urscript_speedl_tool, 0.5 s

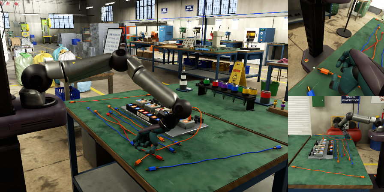R -5 478 847, -24 92 -32, -80 0 60, 10, tips 17 29 106, 18 64 107, 6 43 74, -10 41 66, -21 39 59. Base. Camera 510, 0 27 96, 100 0 0

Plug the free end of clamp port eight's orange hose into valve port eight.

speedl(in_tool([0.005, 0.000, 0.024, 0.02, 0.01, -0.03]), a=5)
rq_move(230)
set_thumb([0.000, 0.000, 0.000])
set_index([0.000, 0.000, 0.000])
set_middle([0.000, 0.000, 0.000])
set_ring([0.000, 0.000, 0.000])
set_little([0.000, 0.000, 0.000])
set_base([0.000, 0.000, 0.000])
